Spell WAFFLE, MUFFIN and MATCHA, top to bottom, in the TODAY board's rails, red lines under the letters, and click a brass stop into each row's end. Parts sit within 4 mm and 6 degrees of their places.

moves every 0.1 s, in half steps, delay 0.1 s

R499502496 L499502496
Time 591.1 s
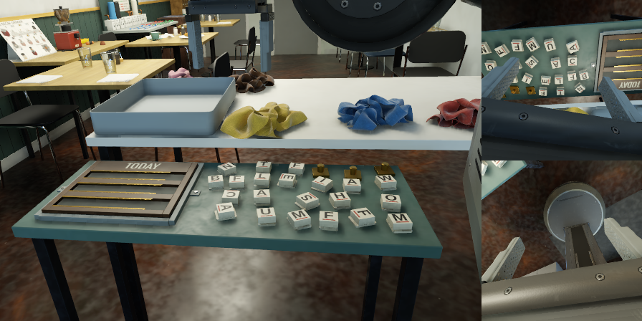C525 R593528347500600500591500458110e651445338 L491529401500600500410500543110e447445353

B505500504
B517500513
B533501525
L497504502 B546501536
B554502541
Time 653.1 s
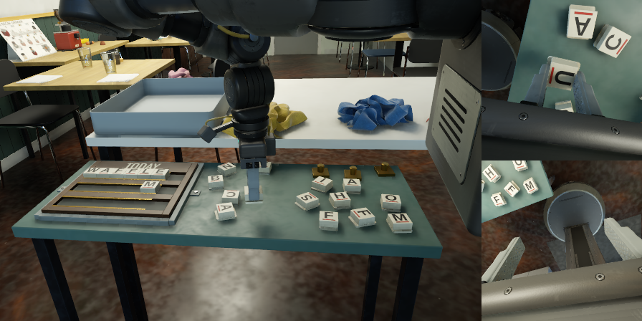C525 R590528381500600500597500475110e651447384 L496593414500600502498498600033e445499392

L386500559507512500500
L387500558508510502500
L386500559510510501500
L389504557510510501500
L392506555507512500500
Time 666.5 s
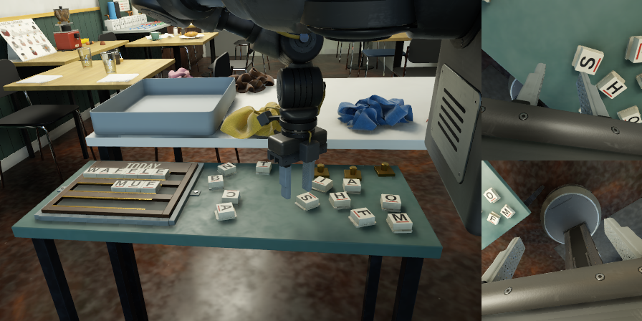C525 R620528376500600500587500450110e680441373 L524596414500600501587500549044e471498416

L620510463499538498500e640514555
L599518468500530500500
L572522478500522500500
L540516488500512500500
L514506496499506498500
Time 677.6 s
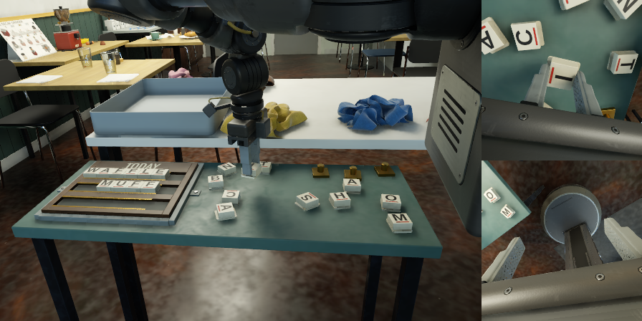C525 R620528376500600500587500450110e680441373 L492593439503600506540493591033e450497398

L368500497504476499500e442500423
L370500496504476499500e450502425
L370504496504476499500e456506431
L375506497504476499500
L398512498504480499500
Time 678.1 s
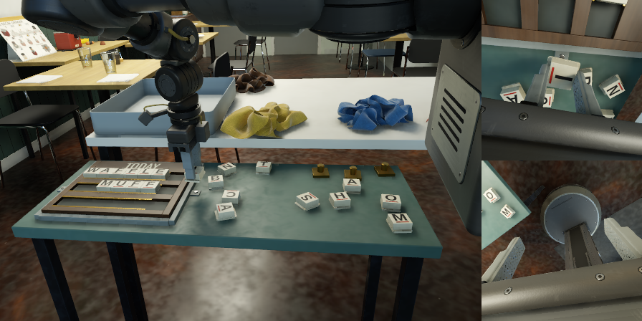C525 R620528376500600500587500450110e680441373 L462594438503599510523490597033e439497383

R500500500 L424516498503486501500
L460512501503494501500
hold
L500500500
hold
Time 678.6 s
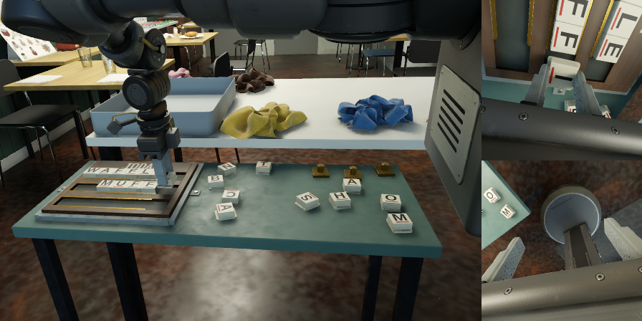C525 R619528376500600500587500450110e680441373 L449596438502599512515488598033e436499377

hold
L500512500
L500522500
L500522500
L501514497
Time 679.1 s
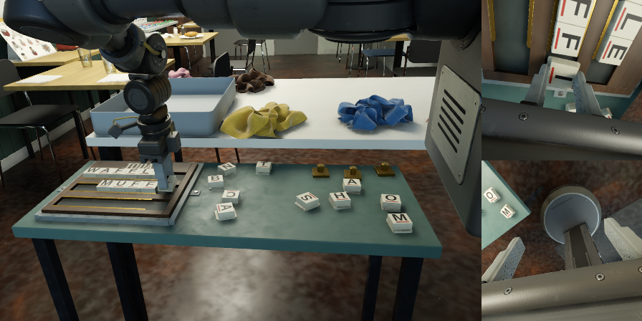C525 R619528376500600500587500450110e680441373 L449599438502599512515488598033e437499378

L499508496
L500506493497498499500
L499508496489498502500
L500510500482500502500
L499510503482500502500
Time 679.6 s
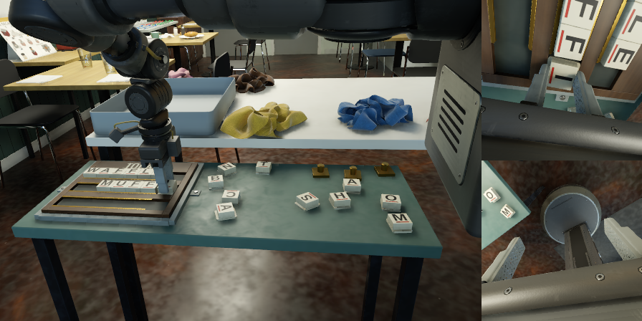C525 R619528375500600500587500450110e680441373 L449601437501600508514492599033e437500380

L495506503487500502500
L479502504494500502500
L461502507
L450502507
L451500509
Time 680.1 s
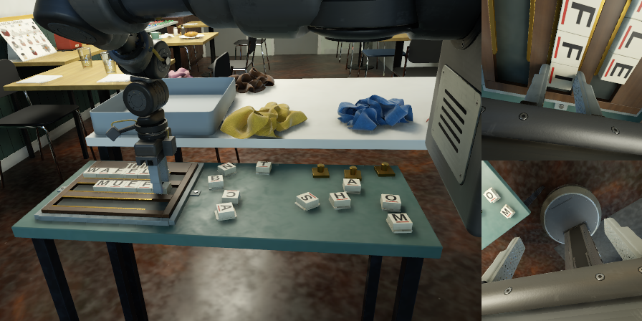C525 R620528375500600500587500450110e680441373 L443602439501600500514500599033e442500387

L467500505
hold
hold
hold
L500502500500500500511
hold
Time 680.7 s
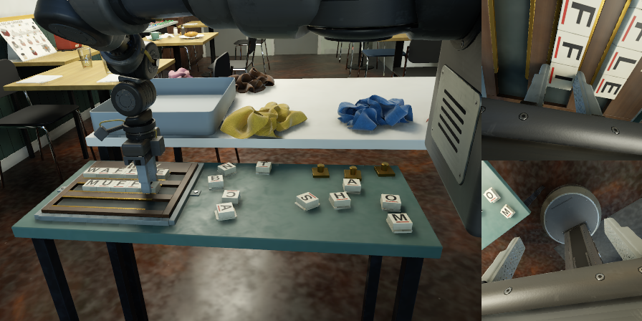C525 R620528376500600500587500450110e680441373 L439602439500600500514500599033e442500387

hold
L501500502
L503486501
L507464503
L512456507500512500500
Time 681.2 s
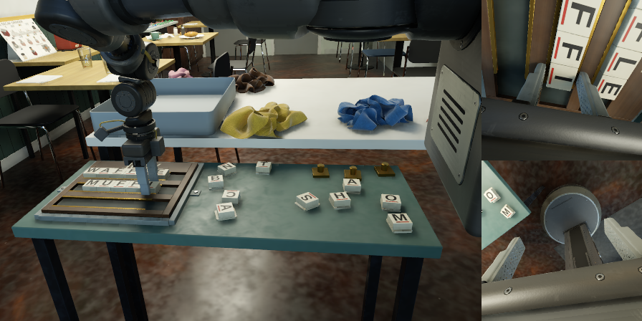C525 R619528376500600500587500450110e680441373 L439602439500600500514500599044e442500387

L523468513500532500500
L540486524500562500500e515484526
L557498534500588500500e527486540
L567500542500606500500e532494548
L575500544500616500500e538502547
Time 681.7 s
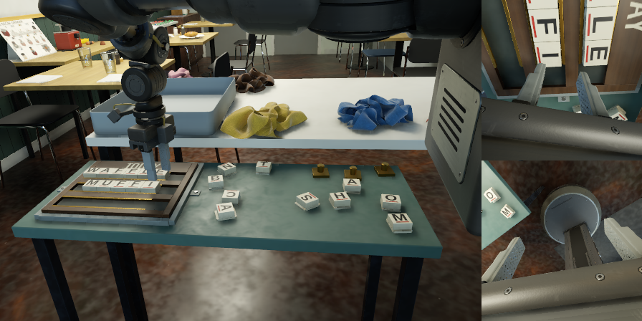C525 R619528376500600500587500450110e680441373 L446596444500600500549500587044e444497390

L576498545501620502500e541496550
L576498545501622502500e543494553
L576498545500620500500e546498554
L576500545500620500500
L575502544500618500500
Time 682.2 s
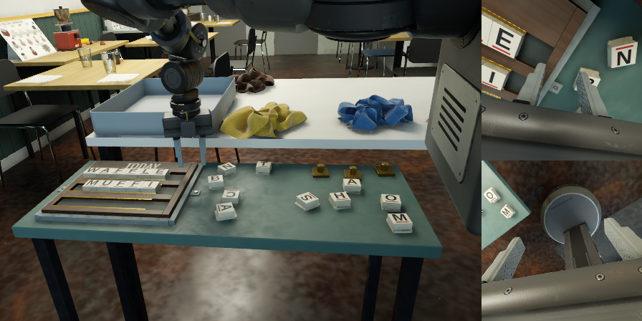C525 R620528376500600500587500450110e680441373 L464596455500600500600500505044e454496403

L572506543502616499500e554500545
L563512537500602500500e551510543
L552522530500582500500
L532522519500554500500
L514510510
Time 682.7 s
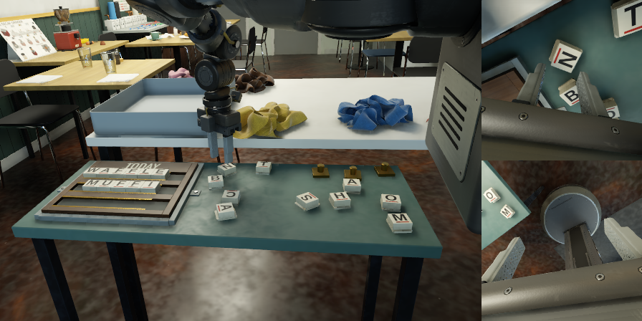C525 R620529375500600500587500450110e680441373 L481598465500600500566500425044e467498414

hold
hold
hold
L502520499500500500500
L502536499
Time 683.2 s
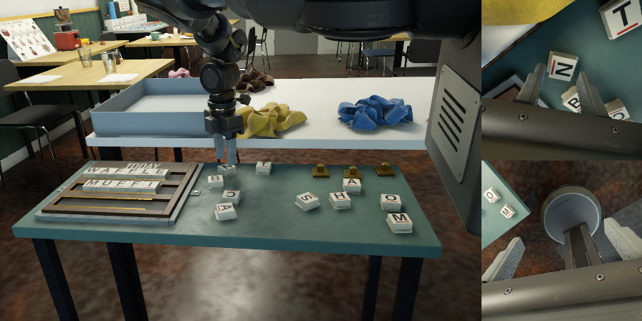C525 R619528376500600500587500450110e680441373 L483600466500600500557500418044e469498415

L502534499
L500516500500500500460
L500504500500500500460
L500500500500500500460
L500500500500500500460
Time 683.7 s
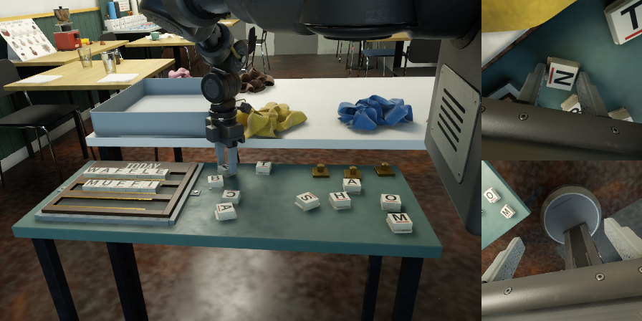C525 R619528376500600500587500450110e680441373 L483605466500600500557500418041e471502416

hold
hold
L499494498
L498470497
L495444496500496500500
L488436489500478500500
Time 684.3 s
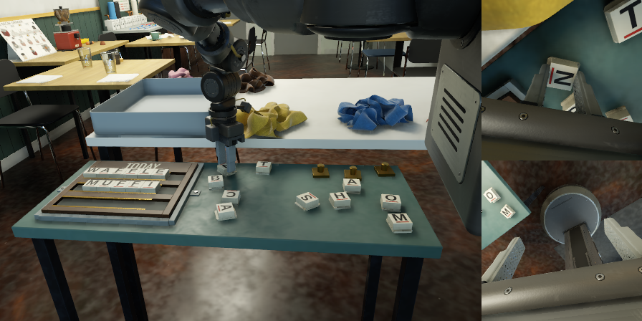C525 R619528376500600500587500450110e680441373 L482602466500600500557500418033e468498415

L477448479499454498500
L463470467498424497500
L453488459497402495500
L446500452496388493500
L443502451498382494500
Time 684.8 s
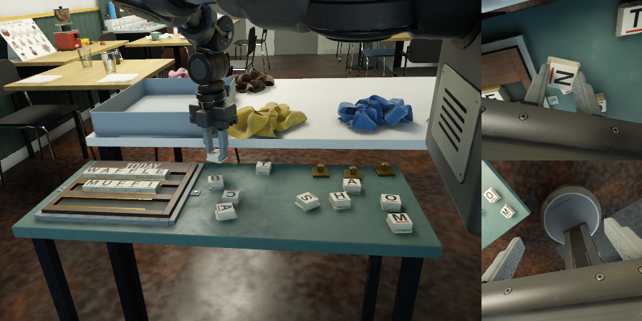C525 R620528376500600500587500450110e680441373 L476593460502600499588498452033e460496408

L443500451500380493500
L444498453501380494500
L444498453501382494500
L444500453501382494500
L444504456504384495500
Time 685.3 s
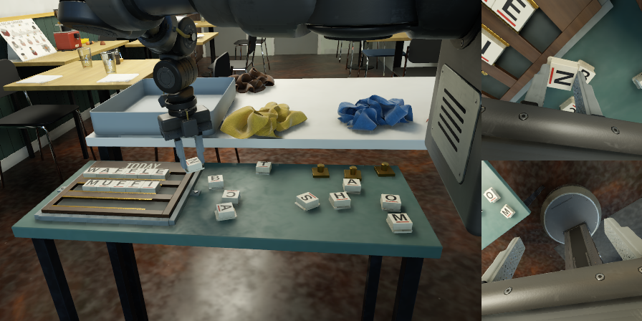C525 R619528376500600500587500450110e680441373 L461593447506600505582492557033e442500388

L445508457505388497500
L454514463505408497500
L468516473503430498500
L484512487502462499500
hold
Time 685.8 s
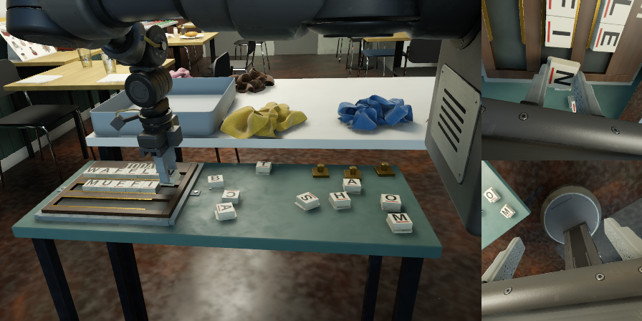C525 R619528375500600500587500450110e680441373 L450596439503599512521488597033e436501377

L499500498500498500500
hold
hold
hold
L498512501
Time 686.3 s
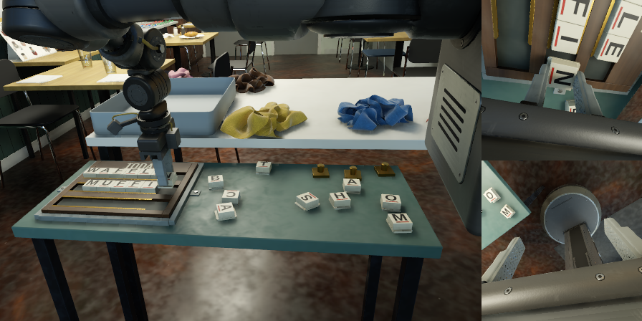C525 R620528376500600500587500450110e680441373 L449596438502599512515488598033e436501376

L498522501
L499524498
L502514499
L499508496
L500504493497500502500
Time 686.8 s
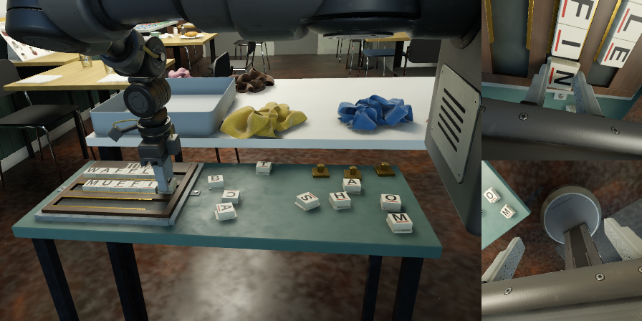C525 R619528376500600500587500450110e680441373 L449600438502599512515488598033e436502377

L499506496489500502500e511496524
L502510499482500502500
L498510501482500502500
L495508503487500502500
L479502504
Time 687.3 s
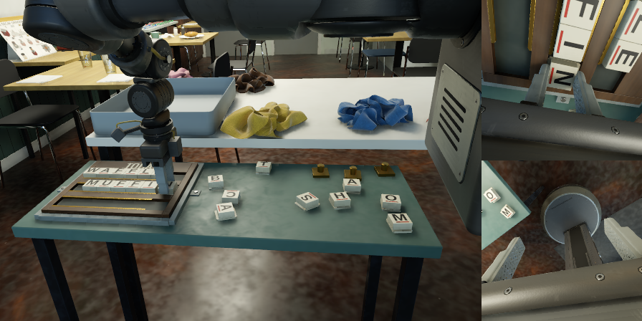C525 R620528376500600500587500450110e680441373 L449602438501600503515497599033e440502383

L461502507498500501500
L450500507
L452500508
L470500506
hold
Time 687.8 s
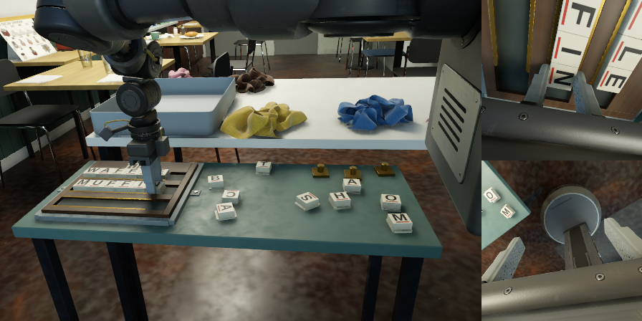C525 R619528376500600500587500450110e680441373 L440602439500600500515500599033e441503386

hold
hold
L500500500500500500511
hold
hold
hold
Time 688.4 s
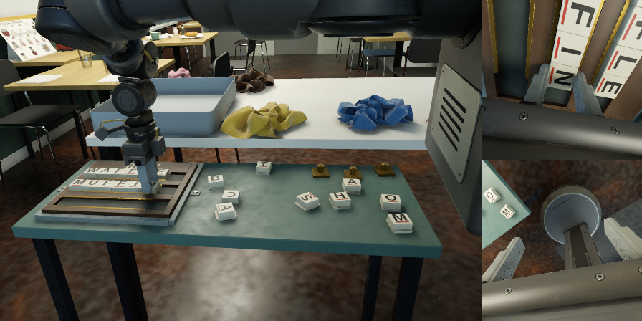C525 R620528376500600500587500450110e680441373 L439602439500600500515500599040e441503386

L502488499
L506466498
L518456495
L540468488500498500500
L569486478
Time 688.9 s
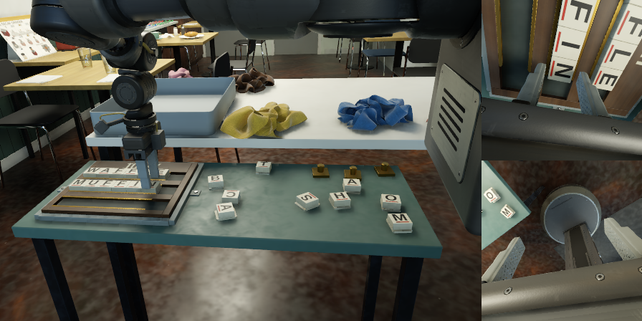C525 R619528376500600500587500450110e680441373 L440598439500600500515500599044e440501384

L600498469
L621500462500498500500
L631500458499496498500
L633500457499496498500e516498530
L635500458
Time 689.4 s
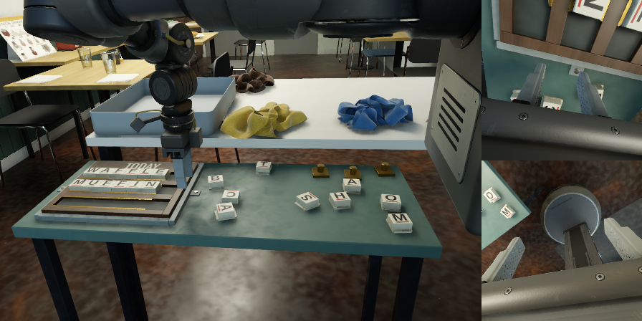C525 R619528376500600500587500450110e680441373 L464596432500600501513499599044e439501383

L634498459500498500500
L633500457497496499500
L634500459
L634500459499496498500
L634500459
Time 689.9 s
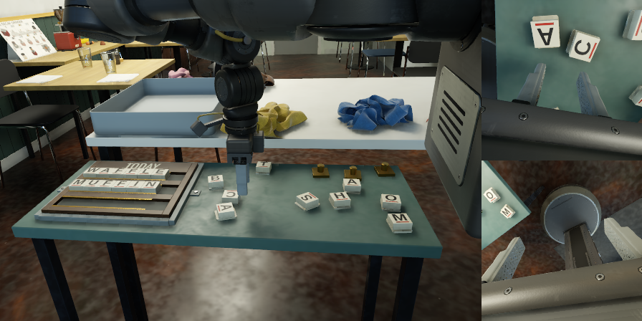C525 R619528376500600500587500450110e680441373 L497596421500600500510500600044e448502396

L635500458e603506593
L635500458499498498500e622492596
L634498459499496498500e643484592
L634500459498496501500e657482588
L632498460498496501500e660492571
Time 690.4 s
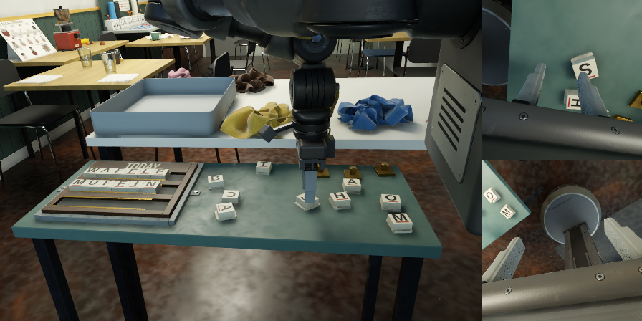C525 R620529376500600500587500450110e679441373 L533596410500600500507500600044e483502423

L631502458e663506553
L628506458499496498500e658510534
L613514463e646500520
L590520473e616500509
L558520483
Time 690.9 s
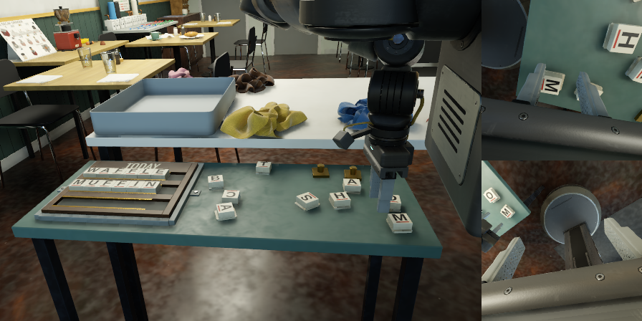C525 R620528376500600500587500450110e680441373 L561597402500600500505500600044e515502431

L528512491
hold
hold
hold
L500520500500498500500
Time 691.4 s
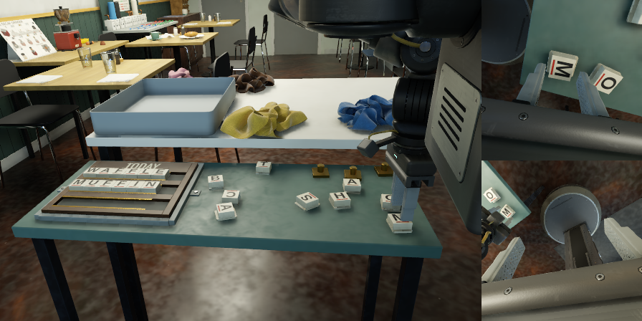C525 R619528376500600500587500450110e679441373 L568600399500600500505500600044e524503431

L500536500
L499536498
L500516500502500499460
L500504500500500500460
L500500500500500500460
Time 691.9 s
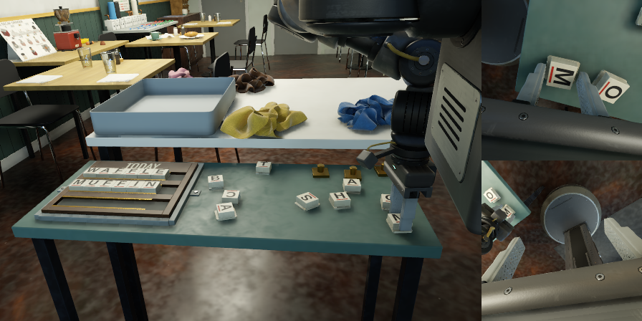C525 R619528376500600500587500450110e680441373 L568605399500600500504500600044e524508430

L500500500500500500490
L499496498500500500490
L497470499500500500490
L491444501
L470436506
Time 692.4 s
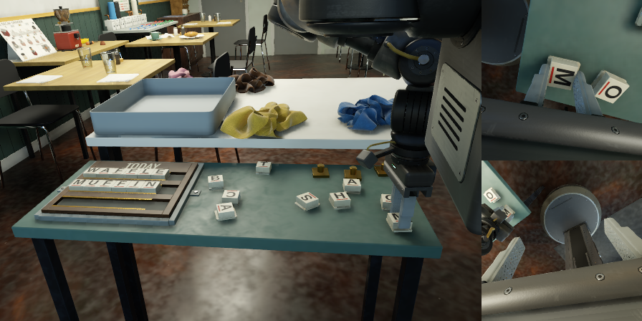C525 R620528376500600500587500450110e680441373 L568604399500600500504500600033e524507430

L443448509501502502500
L410470517503502501500e403468495
L385490522503504501500e372482485
L367500524504504499500e345490469
L362500524
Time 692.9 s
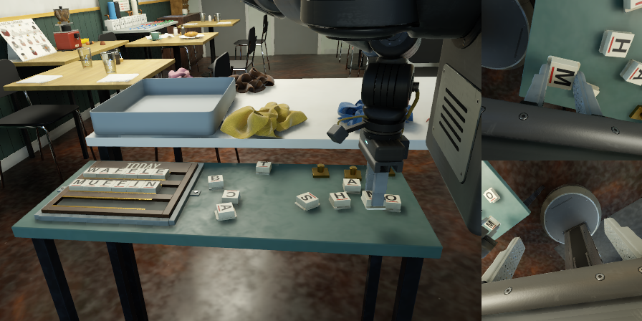C525 R620529376500600500587500450110e680441373 L552593402500600502505498600033e506497430

L361500526504502499500
L361500526506504501500
L359500527506504501500
L362500524
L361500526504502499500
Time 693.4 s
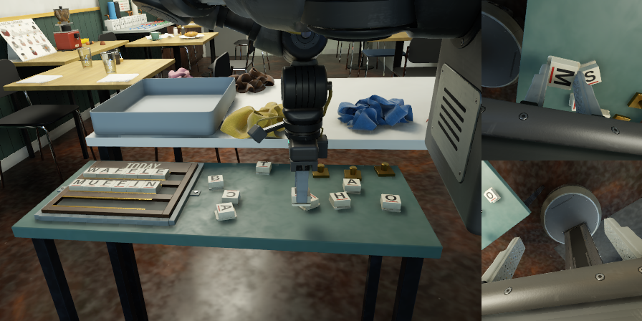C525 R620528376500600500587500450110e680441373 L518593409501600505509495600033e464497411

L361500526506504501500
L361500526506504501500
L361498526506504501500
L361498526504504499500
L361500526504504499500
